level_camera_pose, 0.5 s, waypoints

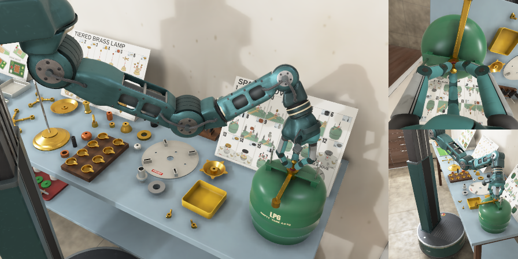R 272 686 754, 1 100 0, -66 1 75, 9, tips 0 -11 152, 11 7 152, -12 7 152. Base. Camera 928, 0 61 80, 100 0 0
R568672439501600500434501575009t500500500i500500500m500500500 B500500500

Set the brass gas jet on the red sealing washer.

R568673439501600500434501575000t500508496i491495495m511493495
